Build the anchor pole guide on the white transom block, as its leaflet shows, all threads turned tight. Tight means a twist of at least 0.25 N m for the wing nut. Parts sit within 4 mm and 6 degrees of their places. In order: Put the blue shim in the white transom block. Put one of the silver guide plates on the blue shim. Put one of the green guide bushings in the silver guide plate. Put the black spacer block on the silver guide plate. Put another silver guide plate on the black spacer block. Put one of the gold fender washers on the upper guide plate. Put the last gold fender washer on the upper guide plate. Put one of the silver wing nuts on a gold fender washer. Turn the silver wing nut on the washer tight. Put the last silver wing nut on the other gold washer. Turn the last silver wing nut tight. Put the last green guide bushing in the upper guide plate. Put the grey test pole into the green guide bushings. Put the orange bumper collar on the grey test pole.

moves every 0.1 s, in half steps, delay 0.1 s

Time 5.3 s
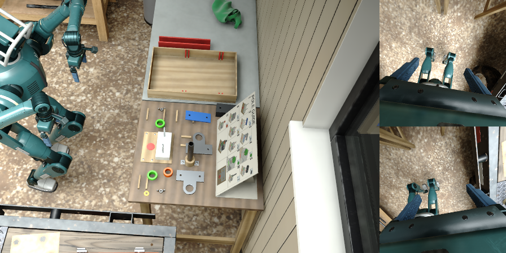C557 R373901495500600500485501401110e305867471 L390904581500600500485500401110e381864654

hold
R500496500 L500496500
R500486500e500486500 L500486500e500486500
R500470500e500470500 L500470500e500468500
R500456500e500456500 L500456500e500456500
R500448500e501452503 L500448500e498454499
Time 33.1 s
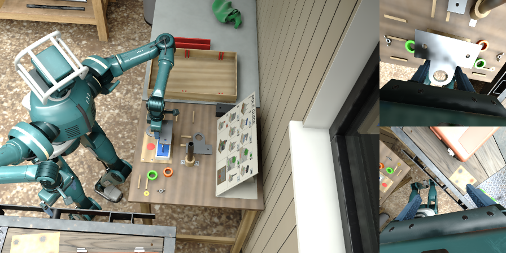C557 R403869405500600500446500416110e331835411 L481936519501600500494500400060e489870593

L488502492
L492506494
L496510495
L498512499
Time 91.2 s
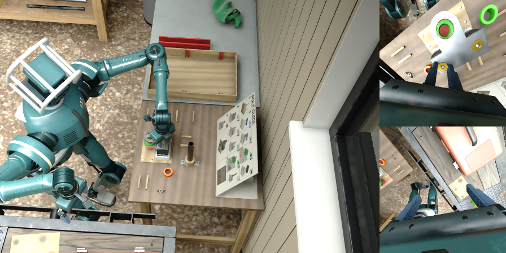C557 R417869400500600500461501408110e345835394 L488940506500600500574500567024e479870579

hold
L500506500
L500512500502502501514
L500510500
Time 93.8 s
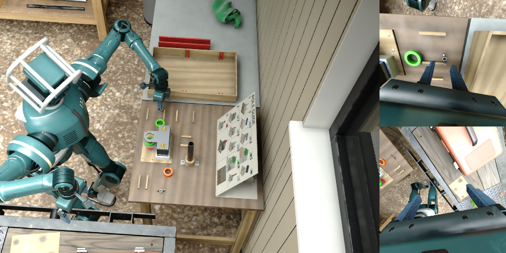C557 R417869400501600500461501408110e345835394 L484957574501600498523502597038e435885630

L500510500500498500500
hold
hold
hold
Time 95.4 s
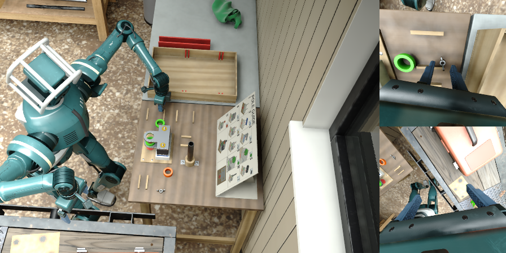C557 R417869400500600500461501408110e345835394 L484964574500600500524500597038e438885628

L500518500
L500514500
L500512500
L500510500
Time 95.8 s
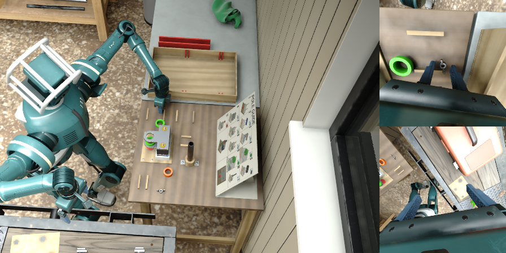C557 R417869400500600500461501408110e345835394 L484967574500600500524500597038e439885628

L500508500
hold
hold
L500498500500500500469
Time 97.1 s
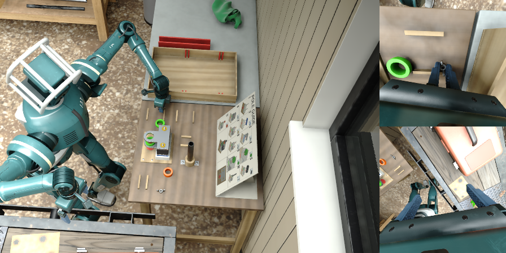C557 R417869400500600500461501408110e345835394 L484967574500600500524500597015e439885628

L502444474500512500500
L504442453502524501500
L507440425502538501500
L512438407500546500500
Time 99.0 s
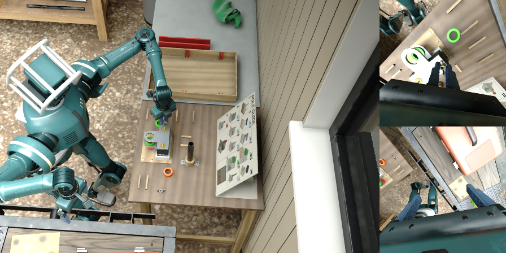C557 R417869400500600500461501408110e345835394 L488935533500600500581500558015e466873604

L505504482
L506504485
L505506487
L504508488
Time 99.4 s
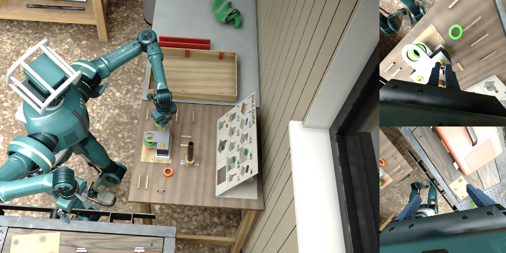C557 R417869400500600500461501408110e345835394 L489936530500600500581500558015e469872601

L501512494
L501514498
L500514500
L500514500
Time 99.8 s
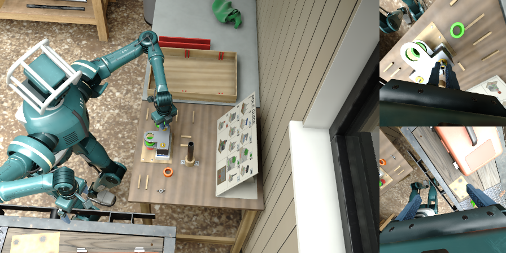C557 R417869400500600500461501408110e345835394 L489938529500600500581500558015e469873600

hold
hold
hold
hold
L500502500500546500500
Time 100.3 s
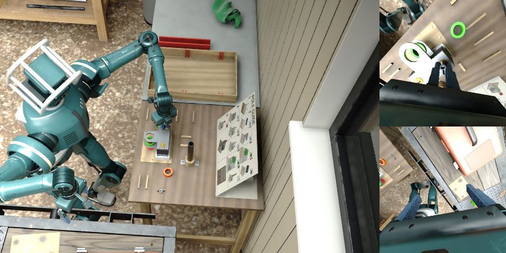C557 R417869400500600500461501408110e345835394 L489939529500600500581500558015e469873600

L500502500500590500500
L500502500500612500500e501502503
L500502500500614500500
L500502500500614500500
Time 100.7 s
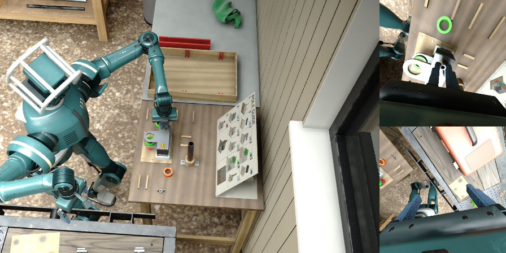C557 R417869400500600500461501408110e345834394 L489939529500600500600500490015e470874600

L500502500500614500500e499500502
L502502501500614500500
L502502501500614500500
L502502501500614500500
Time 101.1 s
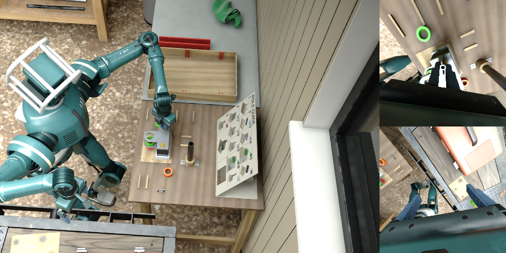C557 R417869400500600500461501408110e345835394 L489939529500600500561500421015e470875601

L502502501500614500500e499498502
L502502501500614500500
L502502501500614500500
L502502501500614500500
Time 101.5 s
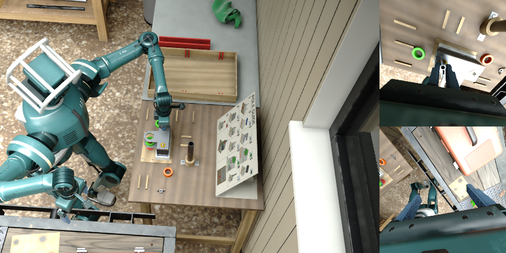C557 R417869400500600500461501408110e345835394 L489939529500600500484500401015e469875601

L502502501500614500500e500498500
L502502501500614500500
L502502501500608500500
L502498501500568500500
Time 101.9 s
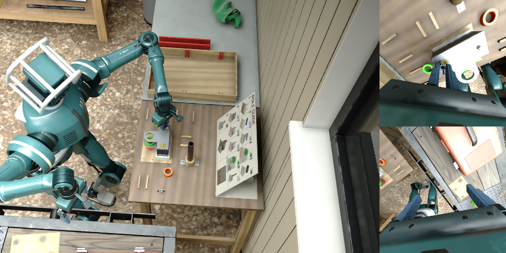C557 R417869400500600500461501408110e345835394 L489939529500600500418500443015e469875601

L502494501500526500500
hold
hold
L500500500500500500500
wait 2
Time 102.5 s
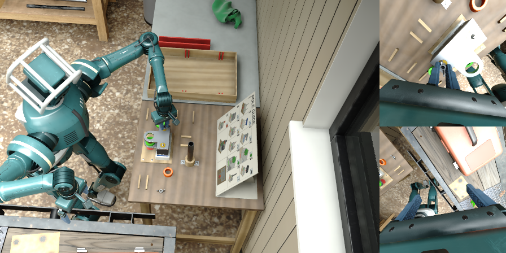C557 R417869400500600500461501408110e345835394 L489939529500600500412500453015e469875601

hold
L500500500500500500521
hold
hold
hold
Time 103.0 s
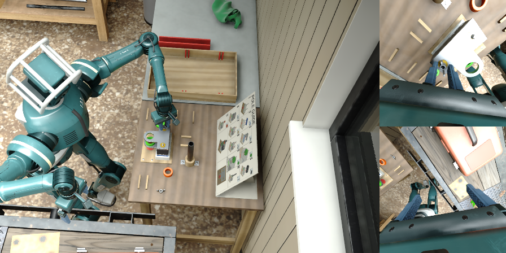C557 R417869400500600500461501408110e345835394 L489939529500600500412500453034e469875601

hold
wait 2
L496498498
L493498492
L501498480501486498500
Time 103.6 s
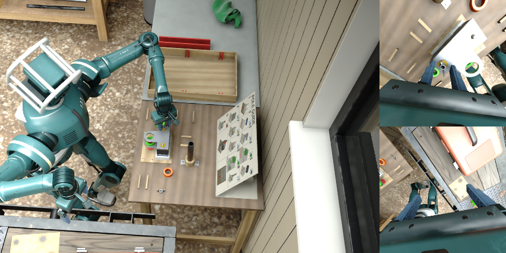C557 R417869400500600500461501408110e345835394 L489939529500600500412500453036e470875601

L512500468500468500500
L508500462500458500500
L494502463500456500500
L482500475500456500500
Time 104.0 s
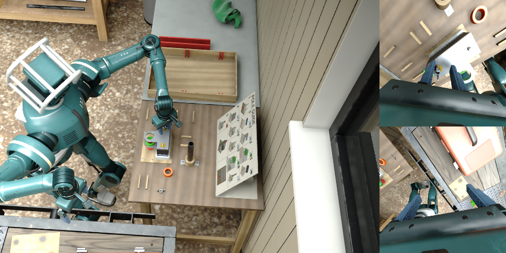C557 R417869400500600500461501408110e345835394 L490939522500600501425501434036e473875594

L474500485498456499500
L471500496500456500500
L471500508500456500500e494496512
L477500518499456502500e489492517
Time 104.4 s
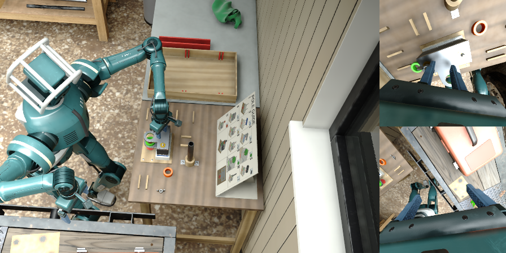C557 R417869400500600500461501408110e345835394 L485939520501600501449501414036e474875594

L485500526500456500500e485498528
L498500530500456500500e485502526
L513500531500456500500
L529502526502454501500
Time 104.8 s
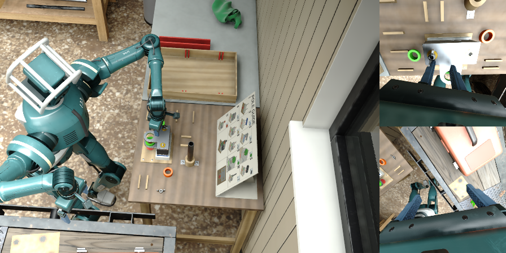C557 R417869400500600500461501408110e345835394 L483939524501600500478500402035e471874599

L542500515502454501500
L548502507500456500500
L551500501501456498500
L545500492501456498500
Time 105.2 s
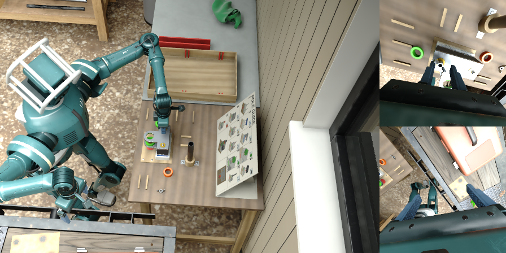C557 R417869400500600500461501408110e345835394 L491939527500600500510500401036e471875599

L532500478500458500500
L516500472498458499500
L505500469498456499500
L491500473500456500500e510492480
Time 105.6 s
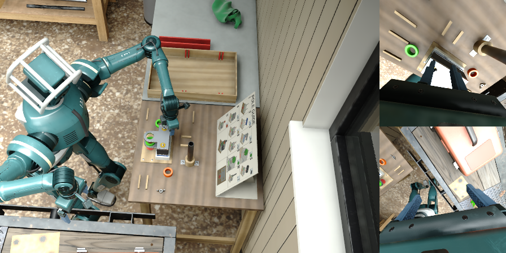C557 R417869400500600500461500408110e345835394 L497939524500600500541500409036e474875594

L480500478500456500500e506488483
L473500486499456497500
L471500496500456500500
L473498513500456500500
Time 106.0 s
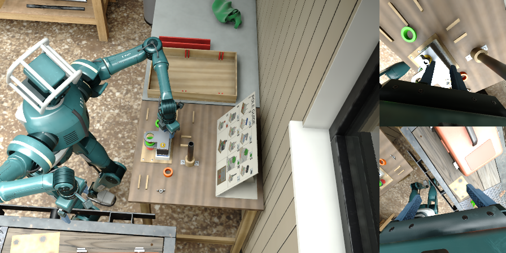C557 R417869400500600500461501408110e345835394 L493940520501600500568500426036e474873592

L479500527500456500500
L488500537500456500500
L502502544499456502500
L516502547501456503500
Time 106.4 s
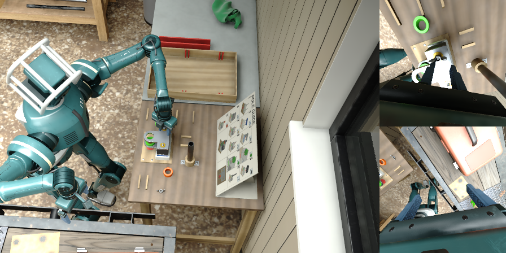C557 R417869400500600500461501408110e345835394 L490939525501600500587499451036e471874598

L521502547502456501500
L527502534503456499500
L533500519501458498500
L534500504500458500500
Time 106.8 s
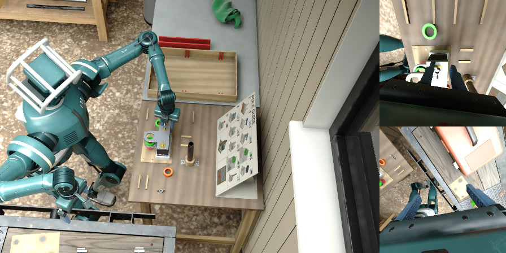C557 R417869400500600500461501408110e345835394 L494940533500600500598500481037e468875603

L531500491500456500500e511492483
L522500480501456498500
L512500472501458498500
L505500478501470498500
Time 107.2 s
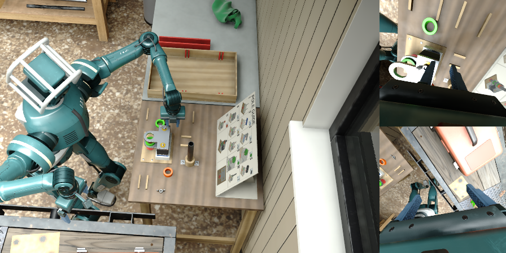C557 R417869400500600500461500408110e345835394 L499940531500600500599500512036e471874599

hold
hold
hold
hold
hold
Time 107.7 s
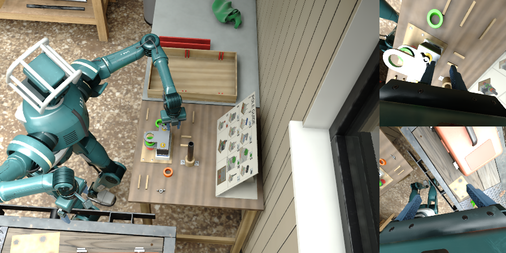C557 R417869400500600500461501408110e345835394 L500940529501600501598499521036e472874597

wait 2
L493500492500482500500
L483500485500464500500
L472500485499456502500
L465500493499456502500
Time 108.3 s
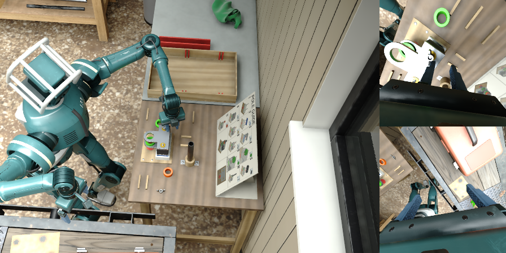C557 R417869400500600500461500408110e345835394 L497940527500600501591499541035e472874597

L462500508498456499500
L463500524500456500500
L467500535499456502500e475496535
L471502539499456502500e473498535
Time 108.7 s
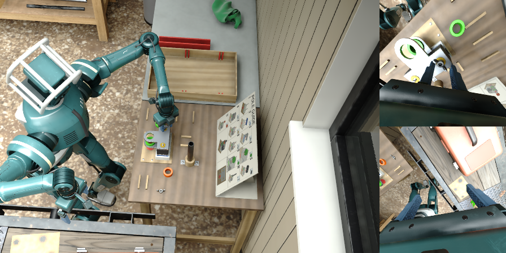C557 R417869400500600500461501408110e345835394 L490940530500600500574500567036e469874602

L483502541500456500500
L500500538502456501500
L515500528502456501500
L524500519500456500500
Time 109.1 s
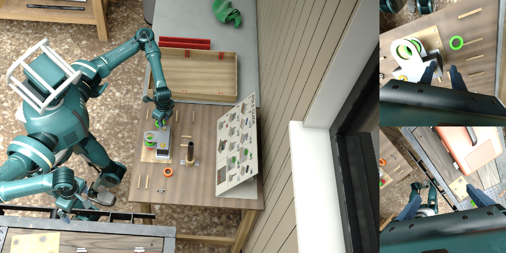C557 R417869400500600500461501408110e345835394 L489940538500600500549500587036e464875608

L529500506500456500500
L530500495501456498500
L526500484501456498500
L518500478500456500500
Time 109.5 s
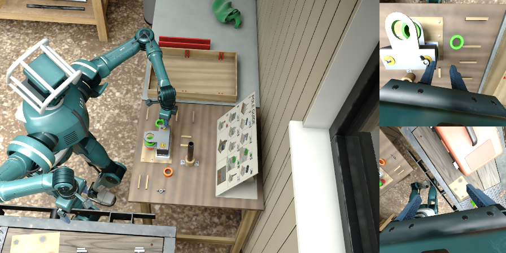C557 R417869400500600500461501408110e345835394 L494940537500600500519500598036e465875606

L502502470500456500500
L488502467500456500500
L474500471498456499500e509492487
L462500478498458499500e504490493
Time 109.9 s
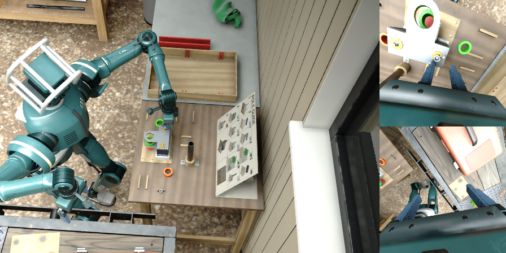C557 R417869400500600500461500408110e345835394 L492940532500600500487500599035e468874602

L454500485500458500500
L449500490500458500500
L456500502500456500500
L468500518500456500500
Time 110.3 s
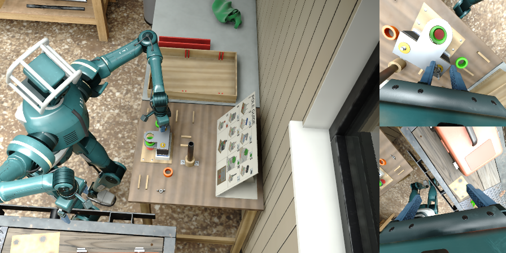C557 R417869400500600500461501408110e345835394 L483940530501600500457500590036e468874603

L482502527499456502500
L492502529501456503500
L505500530502456501500
L517500524500456500500
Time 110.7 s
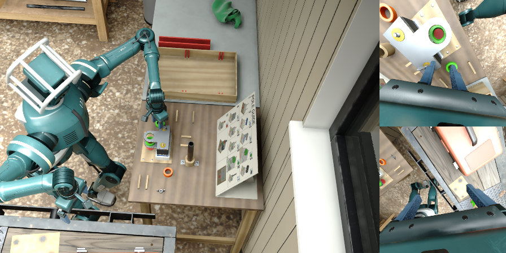C557 R417869400500600500461501408110e345835394 L481940535500600500431500573036e464875607

L526500515500454500500
L529502506500456500500
L528502490500456500500e514492482
L526500475500456500500e521488473
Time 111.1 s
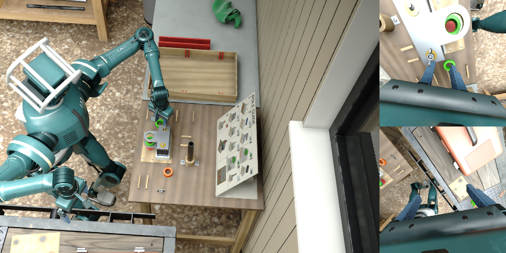C557 R417869400500600500461501408110e345835394 L486941536500600500412500547035e464875608

L517500464501456498500e526486462
L503500459500460500500
L502500470500474500500
L508502484498490499471
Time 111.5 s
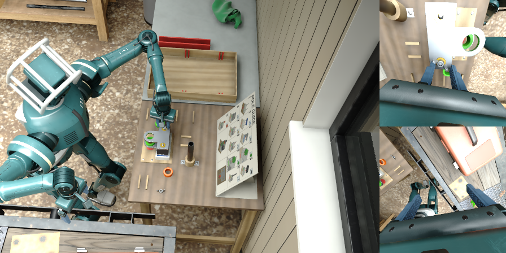C557 R417869400500600500461500408110e345835394 L488941530500600501402500522036e469873601

L509502496
L503502499
hold
hold
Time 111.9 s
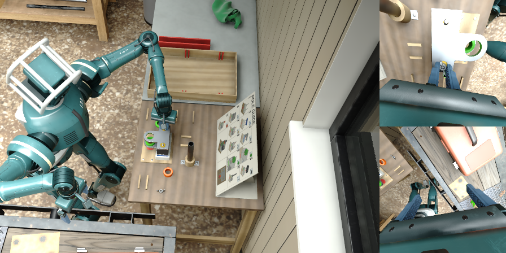C557 R417869400500600500461501408110e345835394 L489941529501600500402501521015e469873600

hold
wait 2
L500500500500544500500
L500500500500588500500
L500500500500610500500
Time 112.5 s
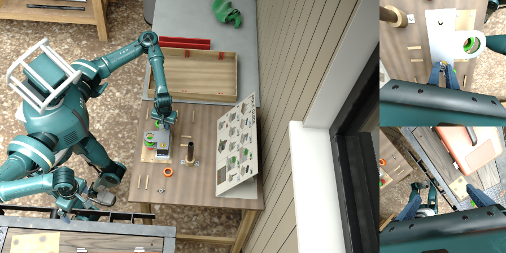C557 R417869400500600500461501408110e345835394 L489941529500600500413500549015e469874601

L500500500500612500500e501498498
L500500500500612500500
L500500500500612500500
L500500500500610500500
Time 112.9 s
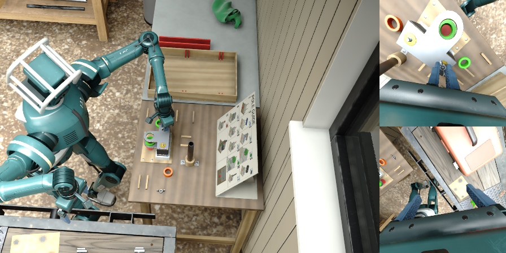C557 R417869400500600500461501408110e345835394 L489941529500600500475500597015e470874600

L499500502500610500500
L499500502500612500500e500498500
L499500502500612500500
L499500502500610500500
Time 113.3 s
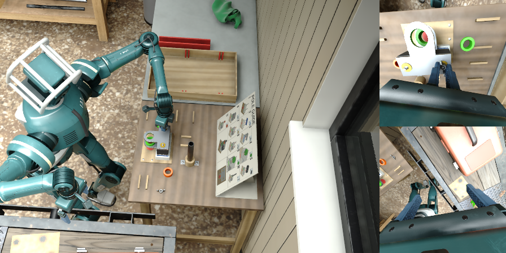C557 R417869400500600500461501408110e345834393 L489941529500600500551500586015e470874600

L499500502500612500500
L499500502500612500500e499500502
L499500502500612500500
L501500503500612500500
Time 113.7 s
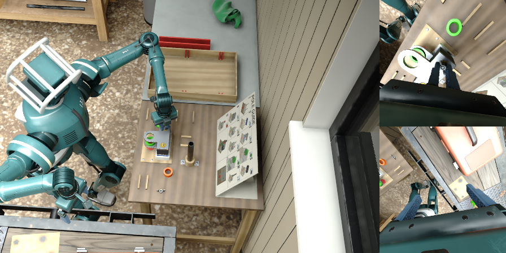C557 R417869400500600500461501408110e345835393 L489941529500600500597500524015e470875601

L501500503500608500500e499500502
L501500503501584498500
L500500500500480500500
hold
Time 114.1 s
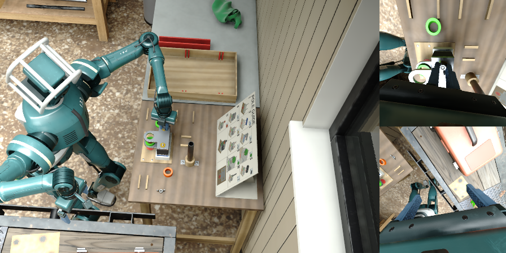C557 R417869400500600500461501408110e345834393 L489941529500600500599500483016e470875601

hold
hold
hold
L500500500500500500517
hold
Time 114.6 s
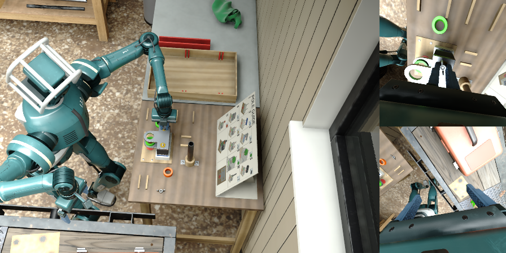C557 R417869400500600500461501408110e345834393 L489941529500600500600500495015e470875601

hold
hold
hold
hold
L499480497500498500500
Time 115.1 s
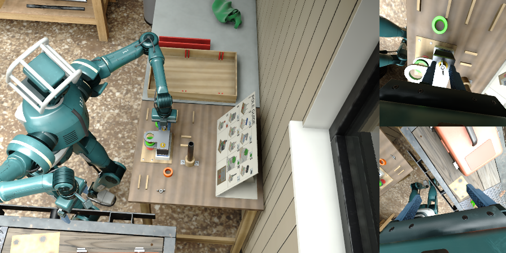C557 R417869400500600500461501408110e345834393 L489941529500600500600500495032e470875601

L499462488500490500504
L501464451500466500500
L499482414500440500500
L497496388502424501500
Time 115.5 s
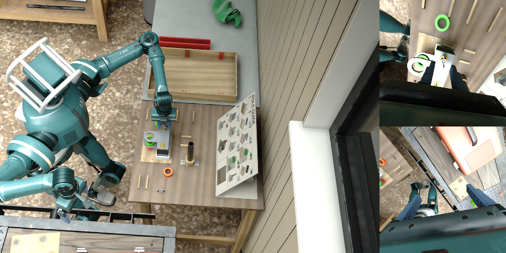C557 R417869400500600500461500408110e345834393 L489935522500600499599500511036e474873593

L496504381500416500500e542482389
L497512379500414500500e534492381
L500522383500416500500e525500382
L499534385500418500500
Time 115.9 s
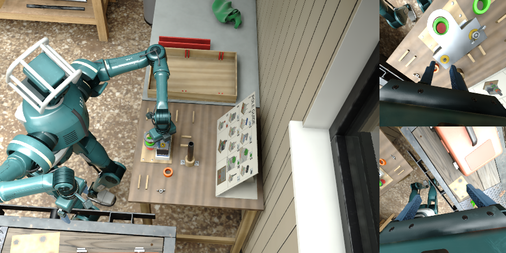C557 R417869400500600500461500408110e345834393 L488936498500600500576500565036e481871568

L497542388499420497500
L498550391499422497500
L498556395498424499500
L499560405498432499500
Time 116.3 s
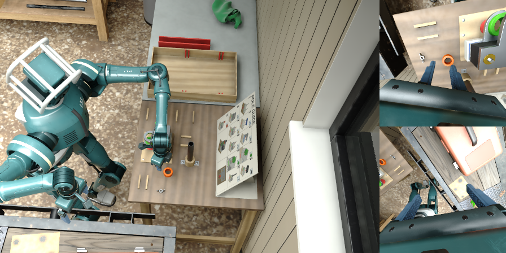C557 R417869400500600500461500408110e345835393 L488945474500600500529500596036e481876545

L499560419500442500500
L500556448500464500500
L501546480499484497500
L503528499
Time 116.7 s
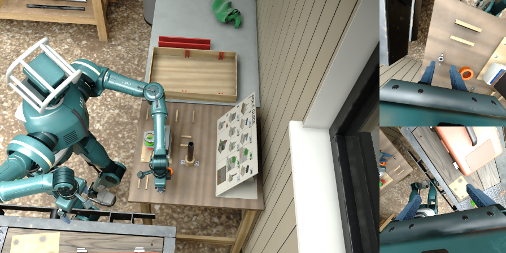C557 R417869400500600500461501408110e345835393 L487957460500600500495500600036e478883532

L502510501498500499500
L502502501
hold
hold
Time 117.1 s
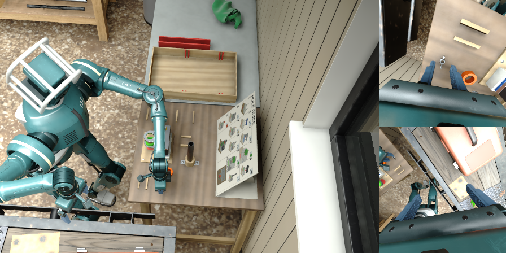C557 R417869400500600500461501408110e345835393 L487959460500600500494500600036e478884532

hold
L500508500
L501516498502502501500
L501520498
